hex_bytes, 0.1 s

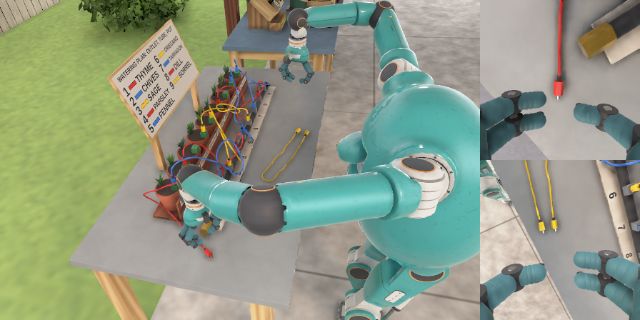R 154 707 1268, -1 100 -1, -82 0 58, 26, tips 0 -22 129, 12 21 131, -12 21 130. L -175 857 676, -1 100 1, 77 0 63, 26, tips 0 22 130, 12 -21 131, -12 -21 130. Base. Camera 933, -5 65 76, 100 8 0

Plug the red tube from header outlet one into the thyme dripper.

800800800800800800CAB8008008008008008008008008007F67FB8997FB804815CB2800800800800800800800800800800800800
